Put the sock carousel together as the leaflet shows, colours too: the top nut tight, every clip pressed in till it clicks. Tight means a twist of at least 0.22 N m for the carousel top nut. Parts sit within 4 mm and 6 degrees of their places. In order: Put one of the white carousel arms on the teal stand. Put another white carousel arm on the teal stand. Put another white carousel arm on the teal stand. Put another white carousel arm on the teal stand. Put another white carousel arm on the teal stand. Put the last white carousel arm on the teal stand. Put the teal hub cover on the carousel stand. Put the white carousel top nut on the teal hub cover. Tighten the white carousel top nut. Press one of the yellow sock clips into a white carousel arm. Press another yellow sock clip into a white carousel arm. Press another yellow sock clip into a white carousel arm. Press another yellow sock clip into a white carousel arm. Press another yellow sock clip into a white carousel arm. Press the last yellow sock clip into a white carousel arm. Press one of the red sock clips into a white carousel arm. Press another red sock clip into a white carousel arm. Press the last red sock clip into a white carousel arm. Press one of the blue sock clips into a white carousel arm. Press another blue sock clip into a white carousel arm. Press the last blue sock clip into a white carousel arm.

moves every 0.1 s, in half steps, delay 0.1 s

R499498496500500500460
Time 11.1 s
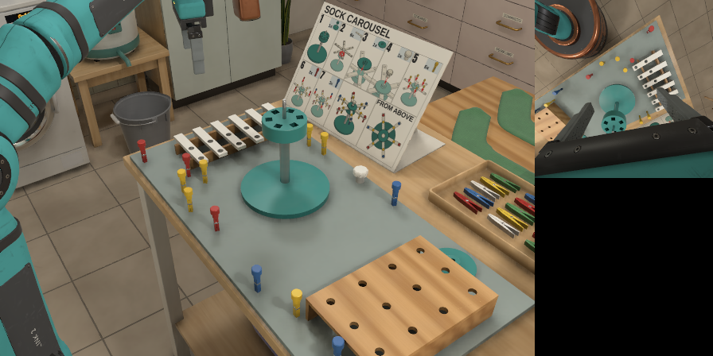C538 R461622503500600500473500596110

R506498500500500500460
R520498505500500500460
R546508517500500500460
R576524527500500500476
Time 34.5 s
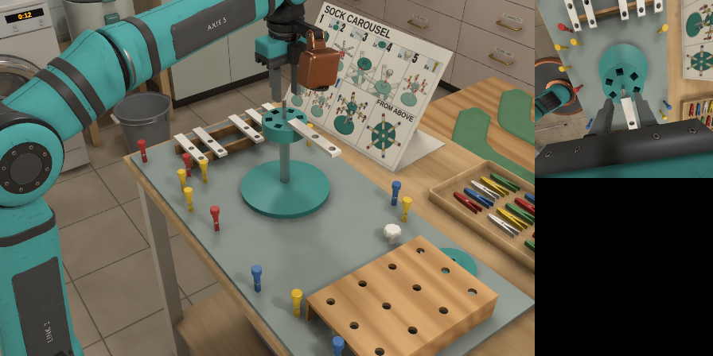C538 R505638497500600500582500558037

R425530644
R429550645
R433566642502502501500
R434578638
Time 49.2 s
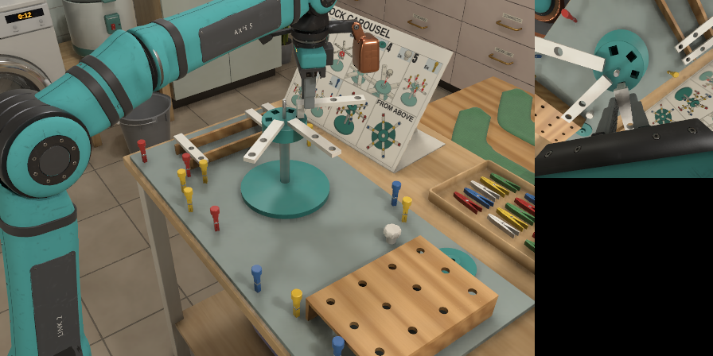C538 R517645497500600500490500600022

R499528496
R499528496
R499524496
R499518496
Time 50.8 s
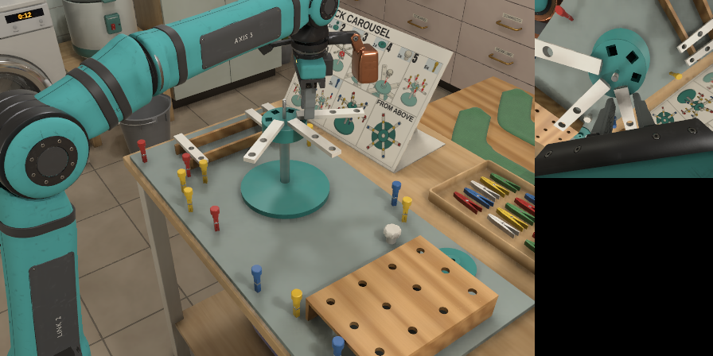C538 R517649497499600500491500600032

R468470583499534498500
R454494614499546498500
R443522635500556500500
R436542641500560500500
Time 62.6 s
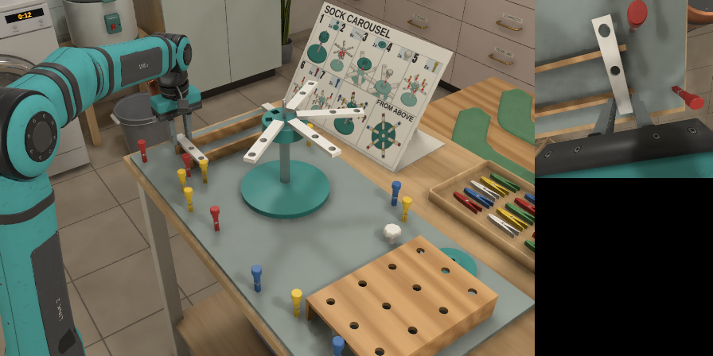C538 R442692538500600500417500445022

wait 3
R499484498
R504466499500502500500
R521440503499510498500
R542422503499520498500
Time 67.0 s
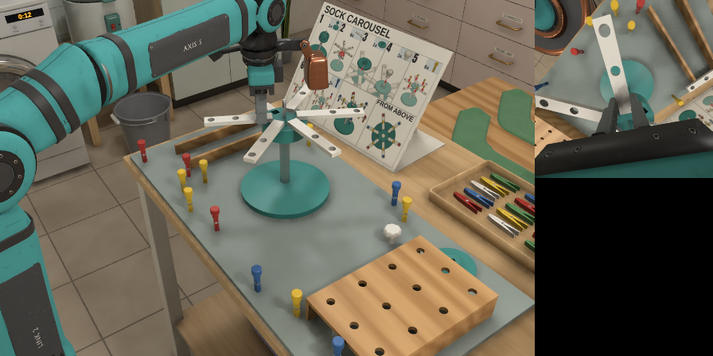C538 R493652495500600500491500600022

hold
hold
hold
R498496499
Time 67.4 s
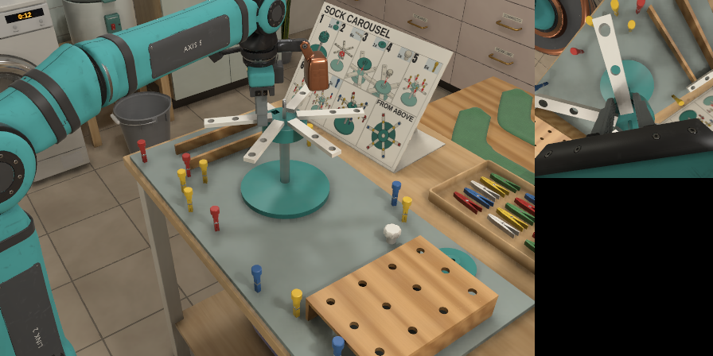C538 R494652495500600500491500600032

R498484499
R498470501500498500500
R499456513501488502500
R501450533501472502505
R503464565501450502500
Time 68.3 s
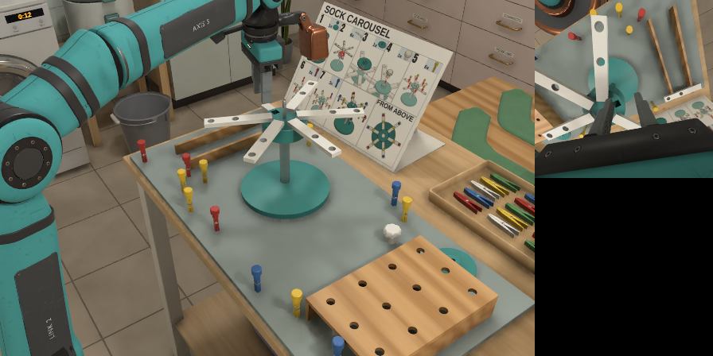C538 R494646510499600499453500588037

R503548619500408500500
R503552619502408499500
R505554619502408499500
R503556619502410501500
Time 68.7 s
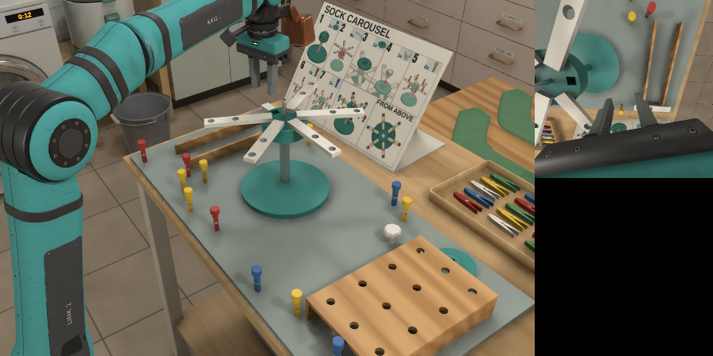C538 R495652527500600498420501560037

R505558619502410501500
R503560619502410501500
R505562619502410499500
R503564617502410499500
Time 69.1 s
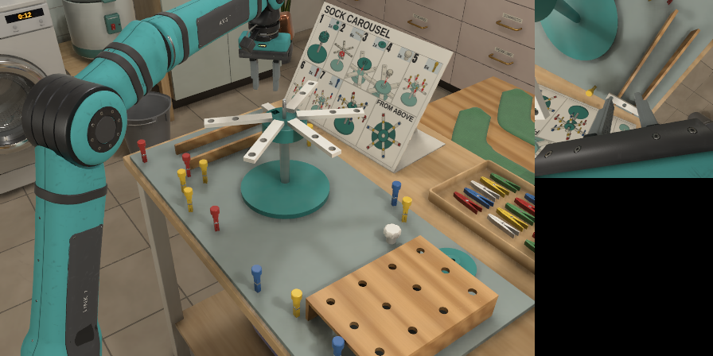C538 R496662546500600499401500514037

R502566615502410499500
R504570607502416501500
R503570595502426501500
R502564568502448501500
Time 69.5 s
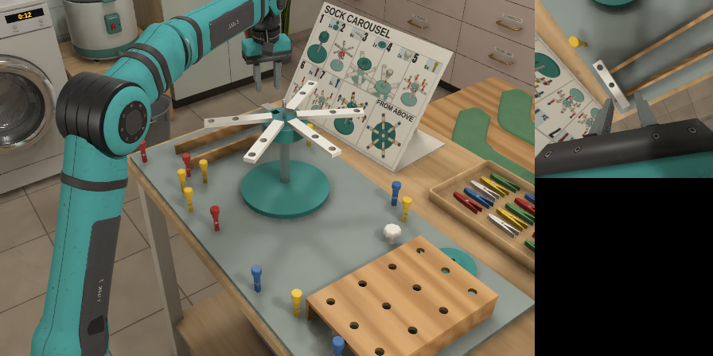C538 R496672565500600499406500466037

R500552539502470499500
R500530516502486499500
R499514504
hold
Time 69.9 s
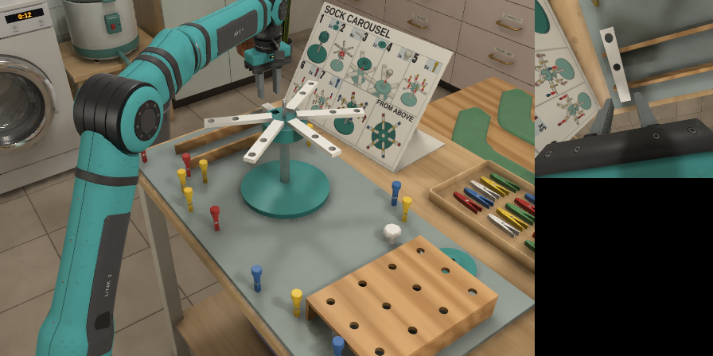C538 R497682574500600500416500445037

hold
hold
hold
R499514496
R499534496
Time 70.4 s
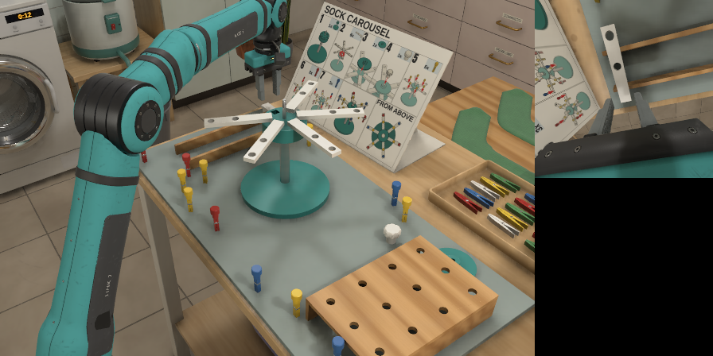C538 R497683574500600500417500445037

R499550496
R499552496
R499536498
hold
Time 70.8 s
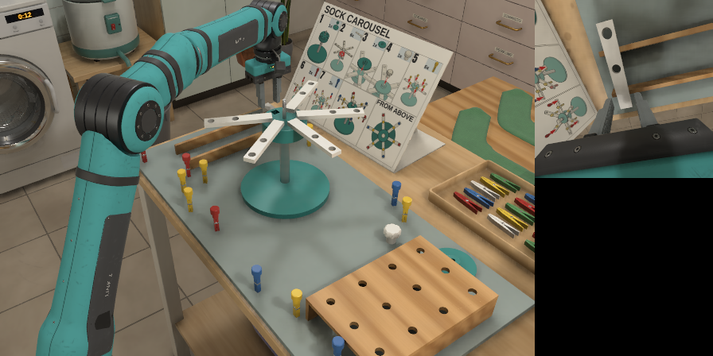C538 R497689574500600500417500445037

hold
hold
R499498498500500500463
hold
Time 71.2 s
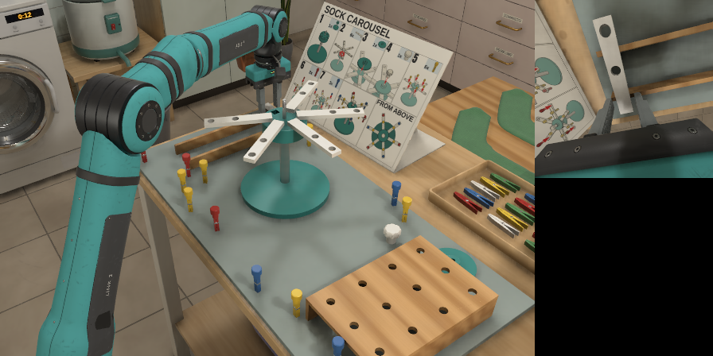C538 R497692574500600500417500445037

hold
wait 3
R497482497
R497464495500506500500
R495438481500528500500
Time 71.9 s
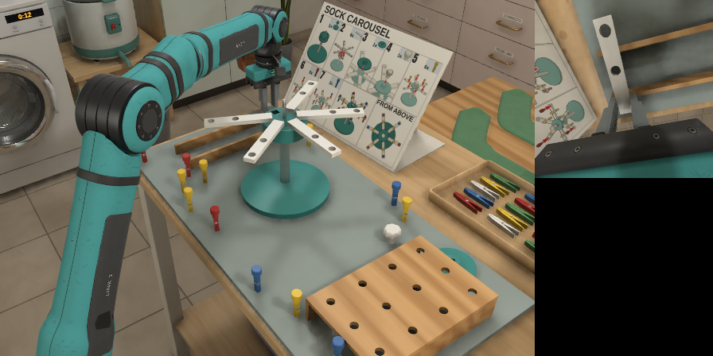C538 R497692574500600500417500445022

R493422467502554499500
R492416448502578499500
R495418435502594499500
R496424424500602500500
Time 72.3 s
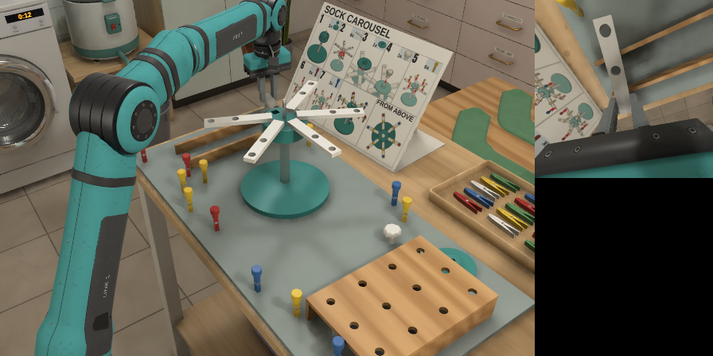C538 R496682570500600501406500465022

R499430418500604500500
R500434415500606500500
R501436413500606500500
R501440413500608500500
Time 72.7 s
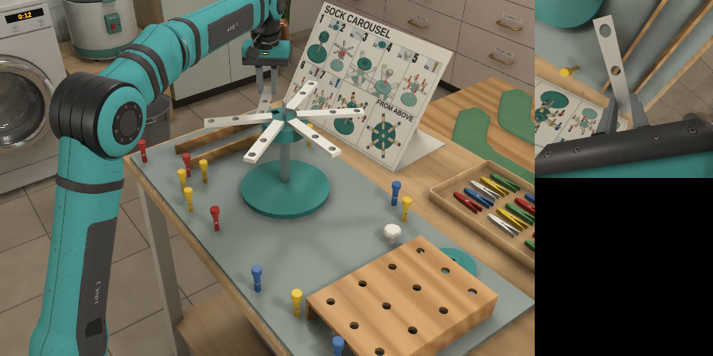C538 R496671558500600501402500521022

R501440413500608500500
R501440413498608501500
R501440413498608501500
R501440413498608501500
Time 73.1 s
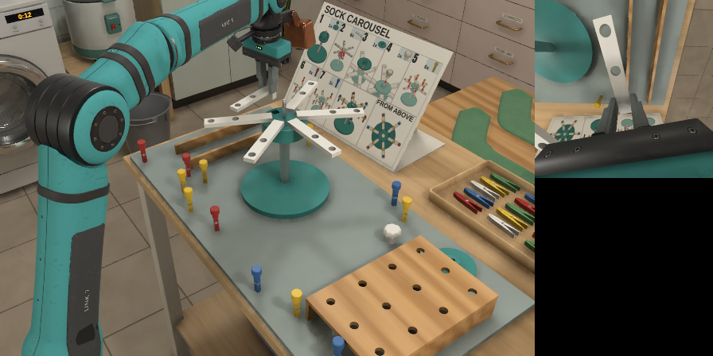C538 R496662545500600501430499572022

R501442413500608500500
R501442413500606500500
R503442412500606500500
R503446412498608501500
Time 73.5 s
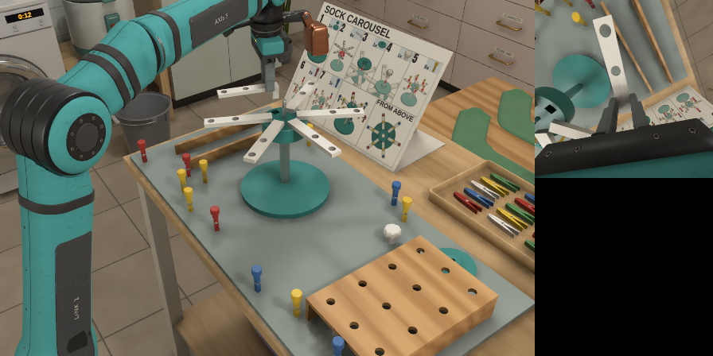C538 R497653532500600501482499598022

R501448413498608501500
R501448413498608501500
R502452415500606500500
R502464421500596500500
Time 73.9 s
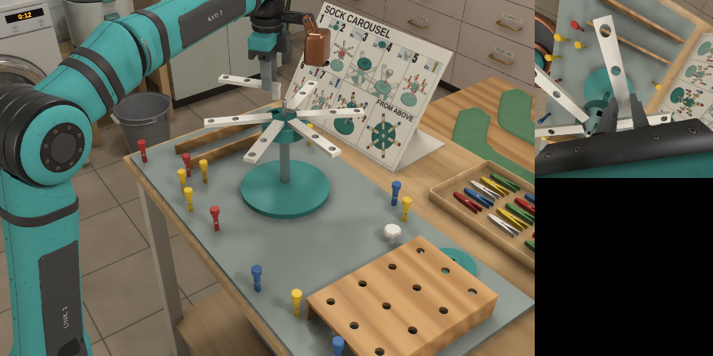C538 R498644517500600501547499588022

R502478431500580500500
R502500452498556501500
R500516471498532501500
R501520487
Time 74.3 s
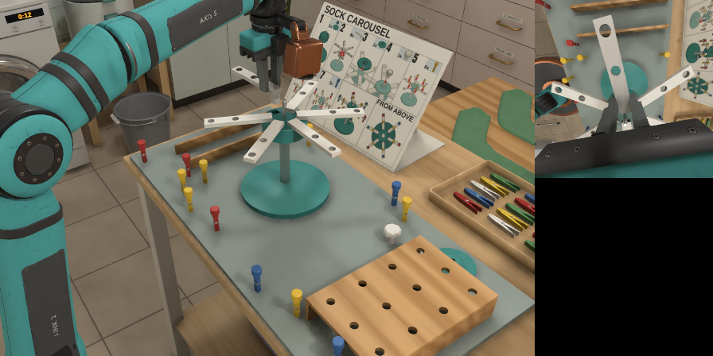C538 R498641507500600500579500561022

R498510494
hold
hold
hold
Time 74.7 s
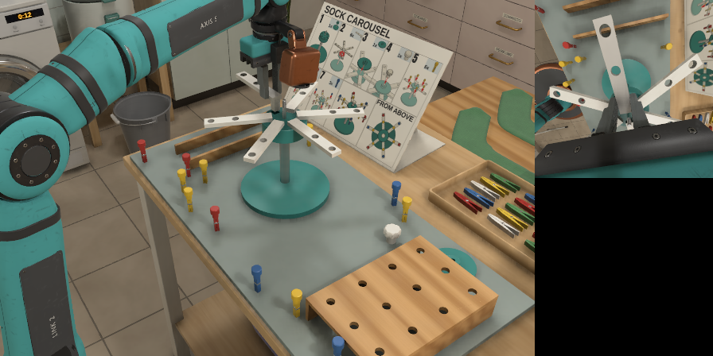C538 R499644506500600500581500558022

hold
R499500498502502499500
R498504499
R498508499502502501500
R497512497
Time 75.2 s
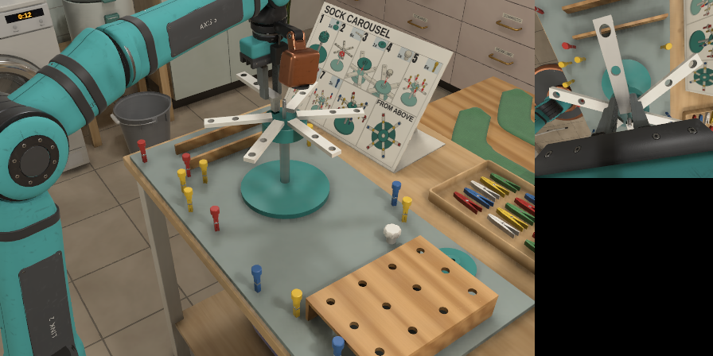C538 R498644506500600500582500558022

R499516496
R499522496
R499526498
R498528499
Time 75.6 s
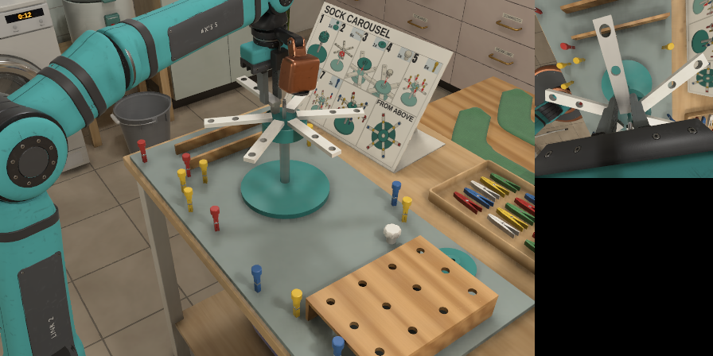C538 R498647506500600501582500558022

R498524499
R498518499
hold
R499504496
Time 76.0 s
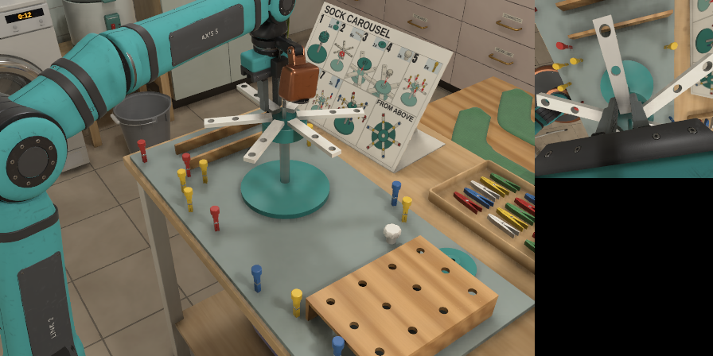C538 R498651506500600501582500558022

hold
hold
R499502496500500500510
hold
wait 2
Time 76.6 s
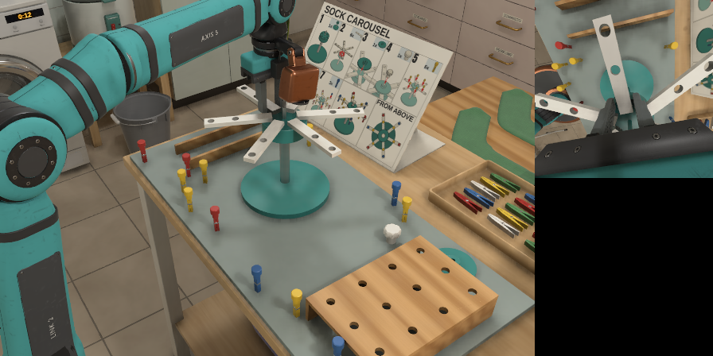C538 R499652506500600501582500558032

R498494499
R498482499
R501464496500502500512
R512440482500508500500
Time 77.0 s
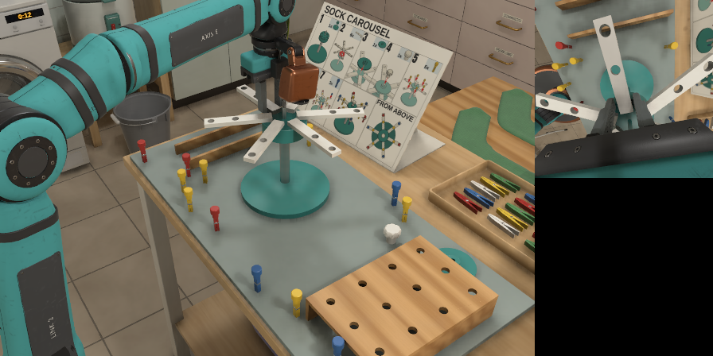C538 R498651506500600500582500558032

R528422464500516500500
R556418437500528500500
R585428415502540499500
R611458404502550499500
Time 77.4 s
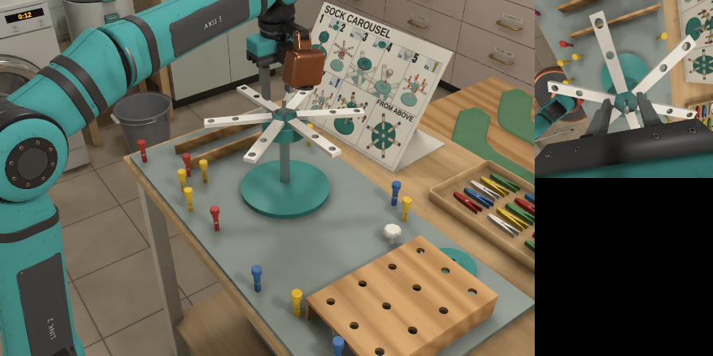C538 R506639498500600501588500547044

R626490400500554500500
R634522404500554500500
R636544405498552501500
R635558408498550499500
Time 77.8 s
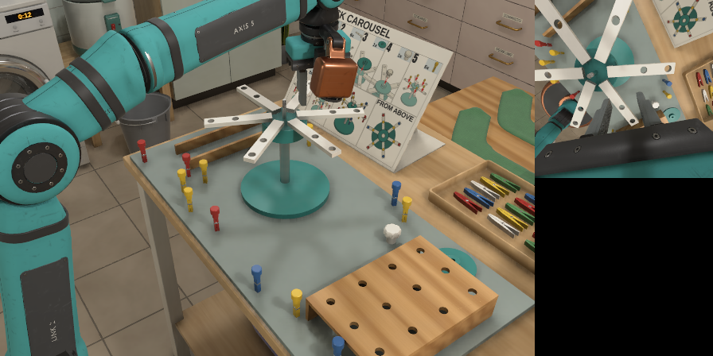C538 R523638486499600502597500523044

R633568408498550499500
R628574408498550499500
R626580408499548498500
R624584407499548498500
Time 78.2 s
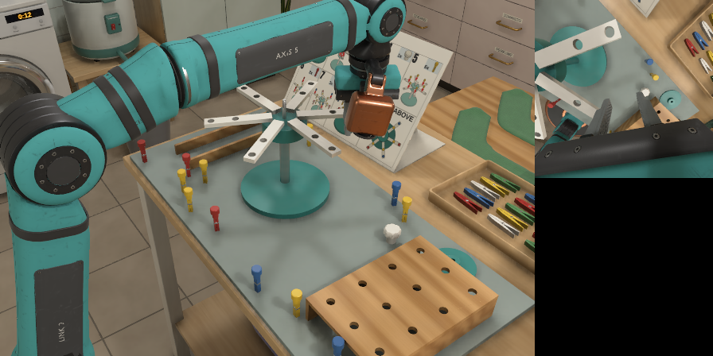C538 R544649472499600501600501496044

R622586407499548498500
R620590408498548499500
R618592408498546501500
R611596404498546501500
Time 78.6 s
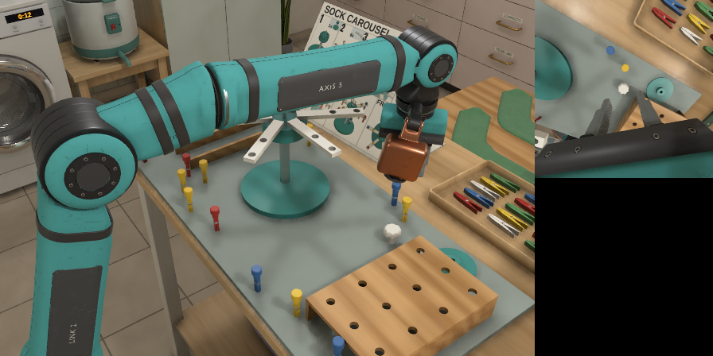C538 R564663458500600501595500470044

R602598400499544498500
R581600400499538498500
R559598405499532498500
R537584428
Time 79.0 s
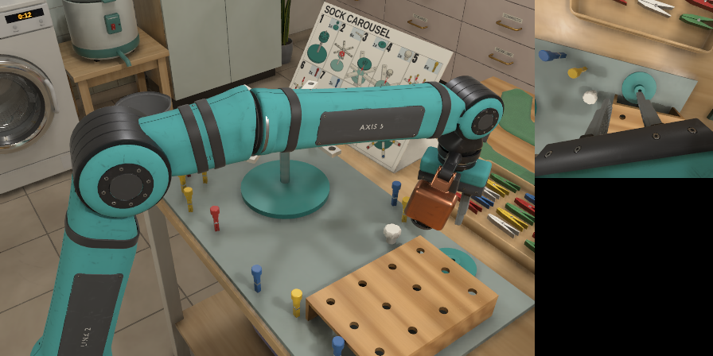C538 R579678443500600501586501449044

R519564454498512499500
R506538478
R502518491
R499506498500502500500
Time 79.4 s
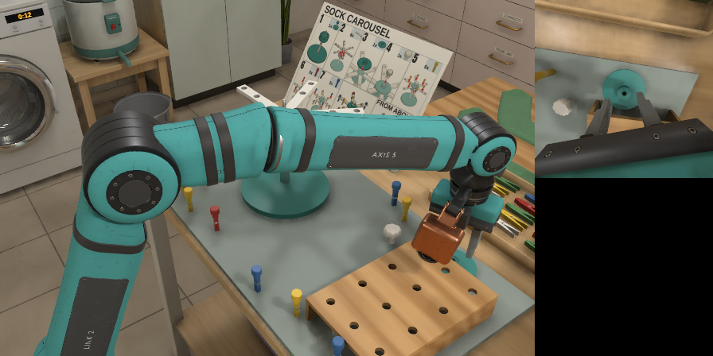C538 R583689435500600500582500443044

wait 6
R498498501
hold
hold
R498514499
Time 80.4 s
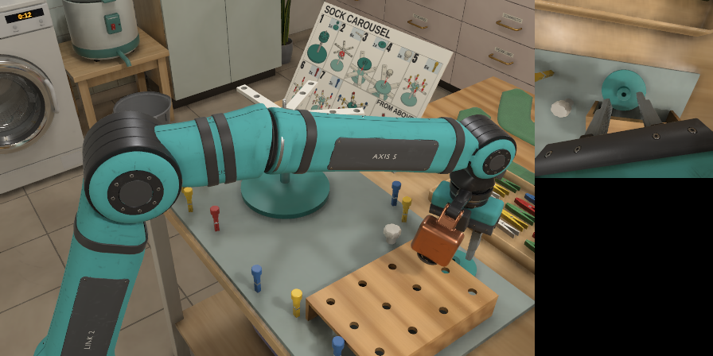C538 R583689435500600500582500443044

R498530499
R498544499
R496546499
R496534499
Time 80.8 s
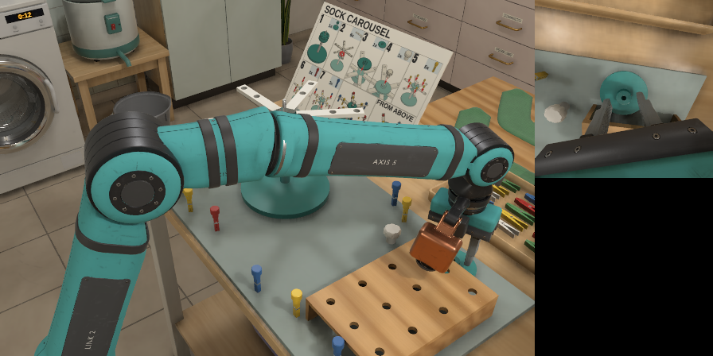C538 R583694435500600500582500443044

hold
hold
hold
R500498500500500500460
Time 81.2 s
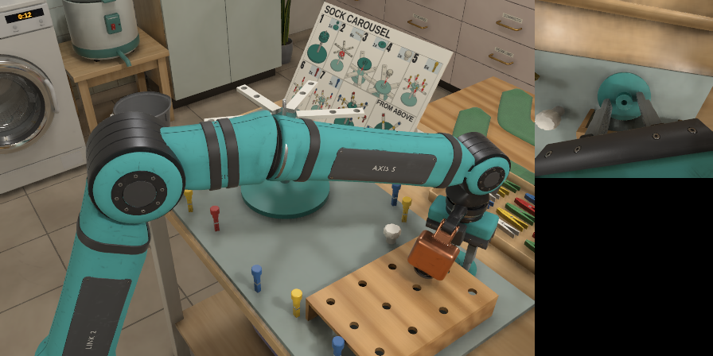C538 R583698435500600500582500443044

R500498500500500500460
R499498498500500500471
R498498499
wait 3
R505492505
R513484509
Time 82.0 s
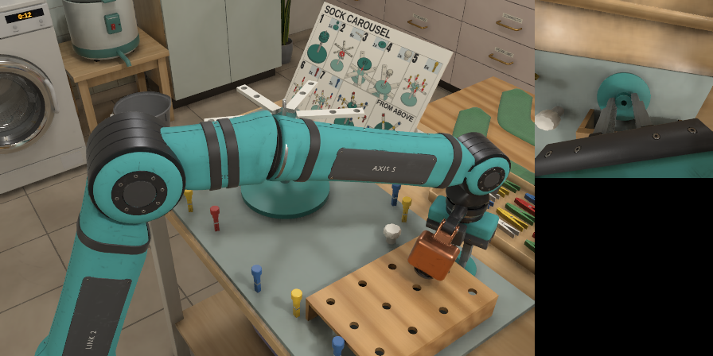C538 R583698435500600500582500443027

R523474515
R526462518
R520448513
R511432510
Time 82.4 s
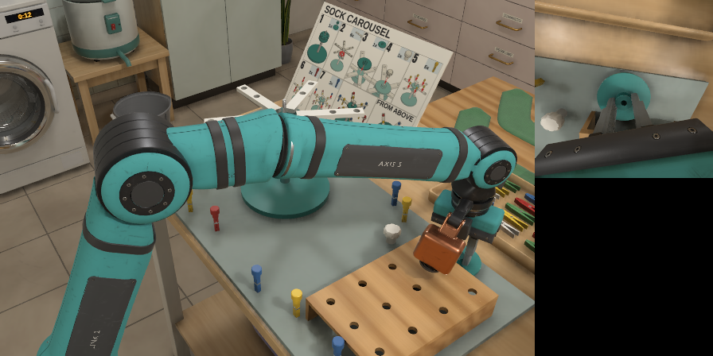C538 R586695437500600500582500443027

R501422504
R493416506
R473410522500496500500
R449404541500494500500
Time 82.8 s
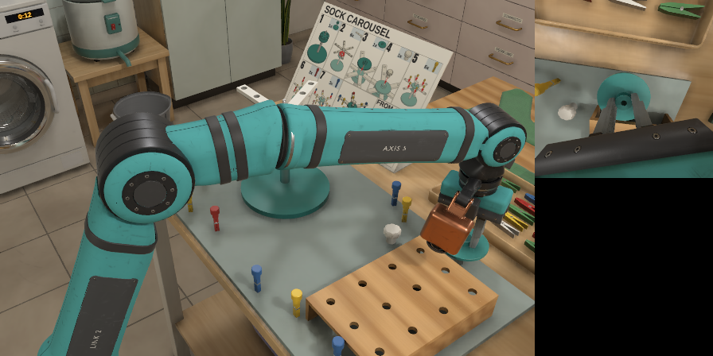C538 R587684438500600500582500443027

R424398564500490500500
R407398577500488500500
R396398584498488501500
R391400587498488501500
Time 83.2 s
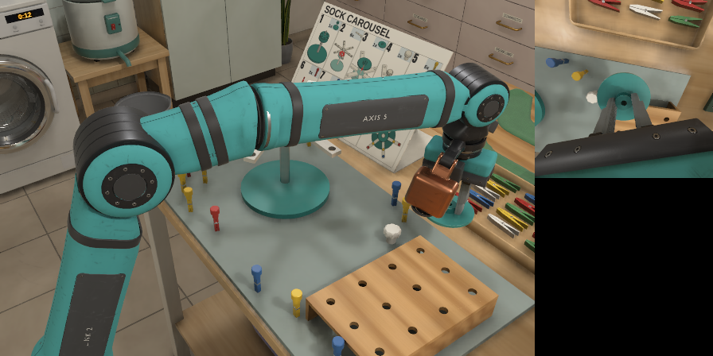C538 R578669446500600500584500446027

R387404588500488500500
R385408589501488502500
R381412588501488502500
R377418589501490502500
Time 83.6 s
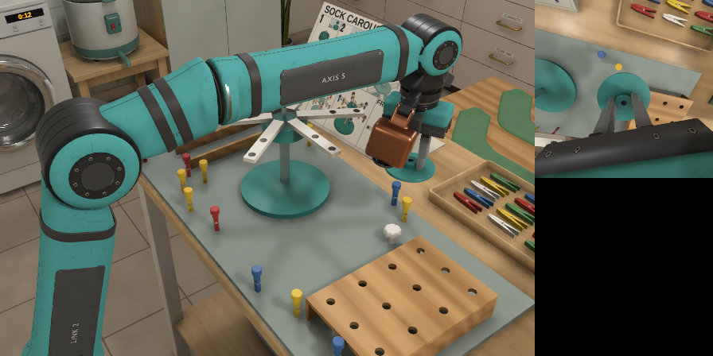C538 R560654460500600499588499452027

R372424588502490501500
R368432587502492501500
R366438586502492499500
R364444586502492499500
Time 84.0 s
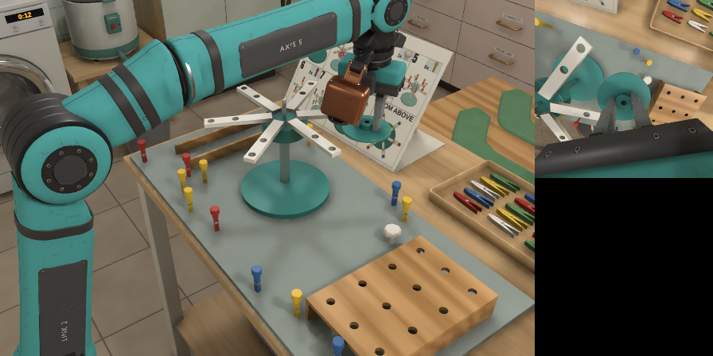C538 R541642474500600499590500456027

R359452585
R361464583502494501500
R373482574502494501500
R394500562
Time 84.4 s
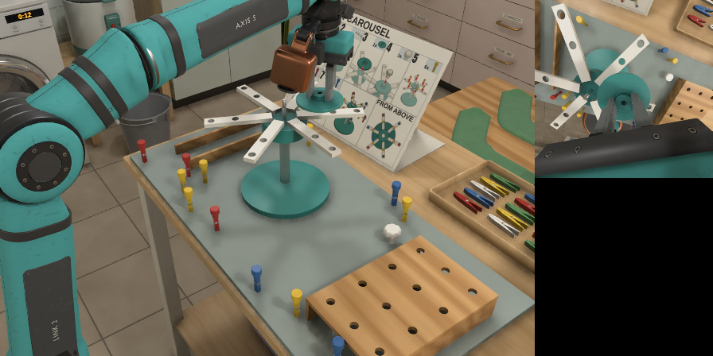C538 R517634490501600499592499460027

R430516540
R460524521
R483522507
hold
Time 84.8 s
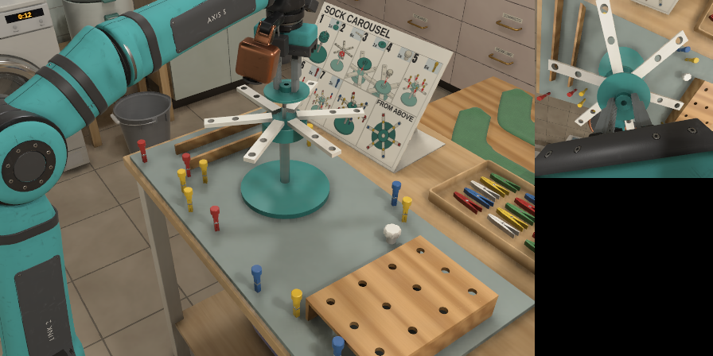C538 R506636496501600500592499461027

hold
hold
R498498499
hold
hold
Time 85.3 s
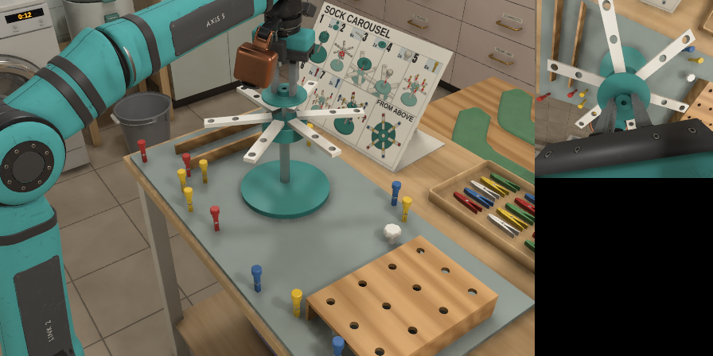C538 R505638497500600500592500461027

hold
R499498496
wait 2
R498500494
R498506494
R498510494
R497514497
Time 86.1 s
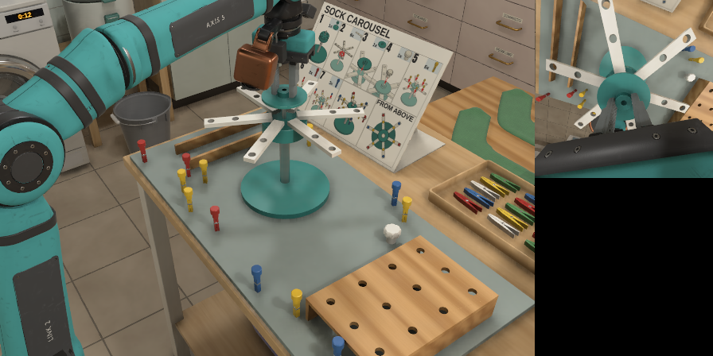C538 R505639496500600500592500461027

R497518497
R498524499
R499532498
R499536498
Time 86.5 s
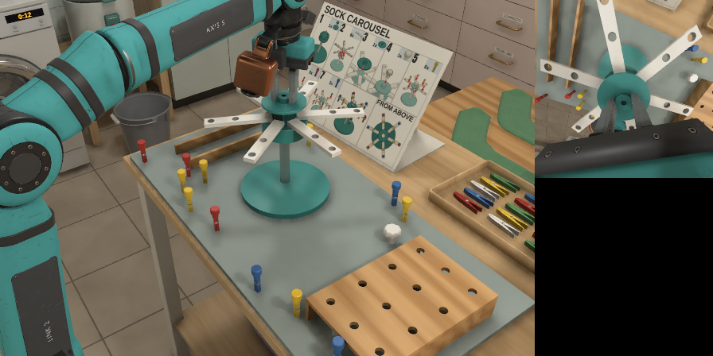C538 R505642496500600500592500461027

R499534496
R497528497
R497518497
hold
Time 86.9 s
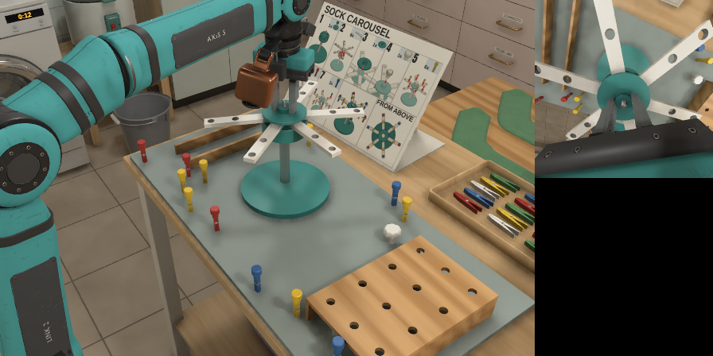C538 R505648496500600500592500461027

hold
hold
R499502498500498500512
hold
hold
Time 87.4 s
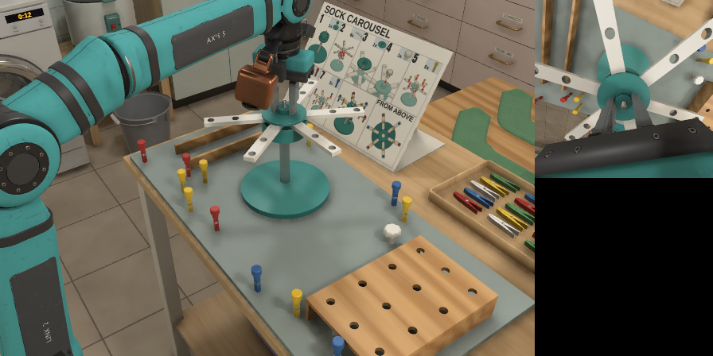C538 R505648496500600500593500462039

R499498496500500500500
R499492496
R499478496
R501462496500496500500
